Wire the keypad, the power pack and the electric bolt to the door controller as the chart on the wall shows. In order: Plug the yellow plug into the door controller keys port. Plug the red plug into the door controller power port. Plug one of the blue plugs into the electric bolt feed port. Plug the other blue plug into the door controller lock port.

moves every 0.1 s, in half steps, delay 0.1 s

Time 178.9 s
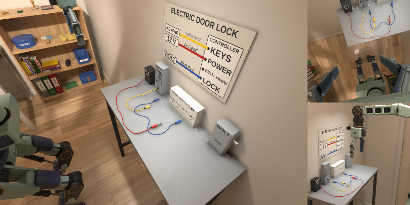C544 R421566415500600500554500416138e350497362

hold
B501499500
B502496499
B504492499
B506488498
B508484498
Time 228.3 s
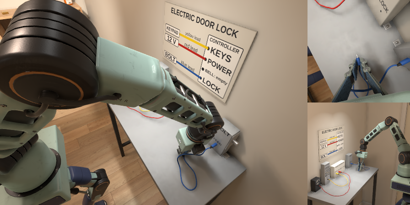C544 R531647333494598520596500529011e473522292

R498472556494558501500
R501480562494564501500
R501484565496566500500
R502488568497566498500
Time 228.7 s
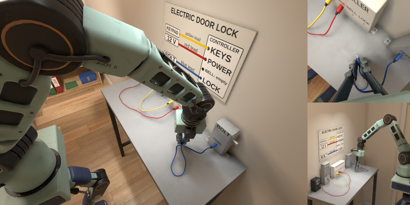C544 R531641343501599517599501489011e467517303

R502492568498566499500
R508496566501566498500
R508498562502564497500
R507500552502554497500
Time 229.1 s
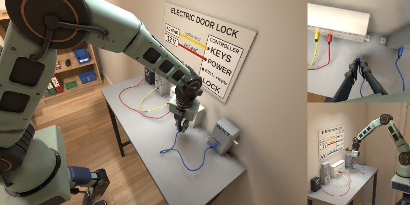C544 R532639358509599513582500442011e464516317

R509500541502546497500
R508504524504530498500
R504504512503516499500
R502502504501510498500
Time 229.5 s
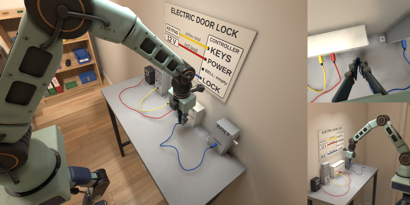C544 R534640367515598511558500419011e461517327

R502500504500506500500
hold
hold
hold
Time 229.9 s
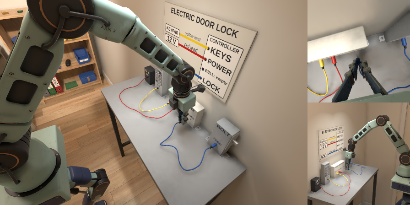C544 R534640368516598510554500416011e461517328

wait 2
R501500498
R507500497
R508500498
R508500498
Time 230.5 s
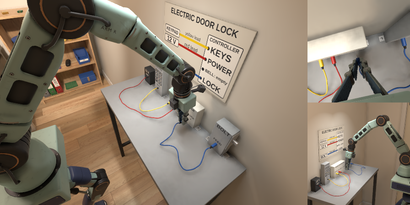C544 R535640368516598510554500416011e462517328

R508500498
R510500499499502502500
R511500502
R510500504
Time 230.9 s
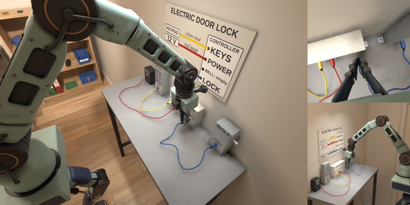C544 R537640367515598510554500416011e463518328

R508500505
R508500505
R508500505
R510498506
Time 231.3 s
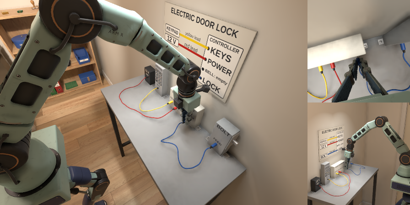C544 R538640368515598509553500415011e464520328

R512498508
R514498509
R514498509
R515498510
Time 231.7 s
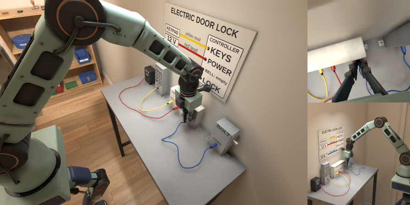C544 R540640369514599509553500415011e465521329

R519498512
R520498513
R522498514
hold
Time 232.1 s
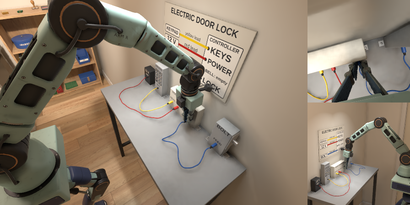C544 R540640369513599509553500415011e466522330

hold
hold
R508498505
R503498502
R500500500
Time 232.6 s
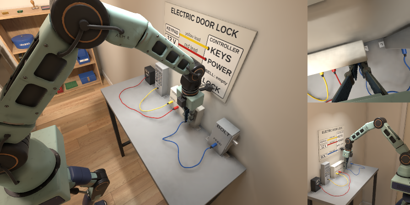C544 R541640370514599509553500415011e467522330

R497498498
hold
hold
hold
